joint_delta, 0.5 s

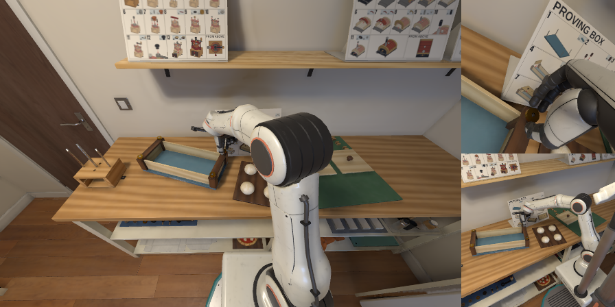R joints -24 20 100 -52 44 56, 681 198 1016, -1 -2 -100, 96 -27 -1, 30, tips 21 41 176, 33 92 178, 9 92 178, -14 58 93, -31 57 83. Torso joints 544. Base. Head 0 44. Camera 24 157 1615, 72 0 -70, 0 -100 0

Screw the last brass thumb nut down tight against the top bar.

R551481538711339217491t501506500i500496500m500496500r500500500l501499501 B500500500
